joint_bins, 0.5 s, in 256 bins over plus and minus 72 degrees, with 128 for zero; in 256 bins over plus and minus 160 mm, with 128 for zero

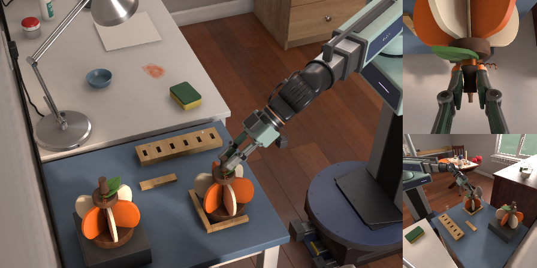R joints -31 92 47 48 -28 -45 37, 707 305 163, 80 9 -60, -11 99 0, 19. Torso joints 614. Base. Camera 1128 1289 1217, -25 -70 -67, -94 34 -1

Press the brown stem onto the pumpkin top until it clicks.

128 128 128 128 128 128 128 0 128 128 128 128
